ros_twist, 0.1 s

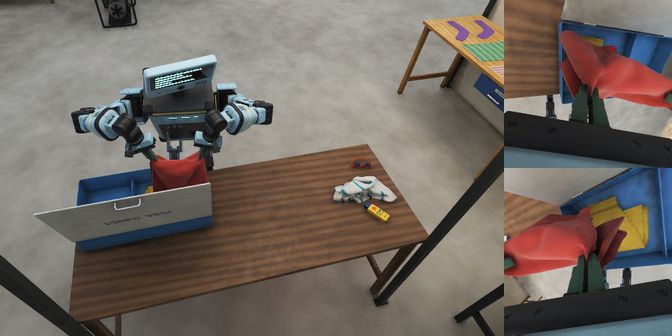R 515 -103 419, 1 34 -94, -1 -94 -34, 3. L 517 104 414, 0 -34 -94, 0 -94 34, 4. Base. Camera 1534 170 1488, -65 10 -75, 12 99 3

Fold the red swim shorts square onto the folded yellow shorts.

right_twist: {linear: {x: 0.000, y: 0.000, z: 0.000}, angular: {x: 0.00, y: 0.00, z: 0.00}}
right_gripper: {position: 0.001}
left_twist: {linear: {x: 0.000, y: 0.000, z: 0.000}, angular: {x: 0.00, y: 0.00, z: 0.00}}
left_gripper: {position: 0.001}
cmd_vel: {linear: {x: 0.023, y: -0.141}, angular: {z: 0.17}}
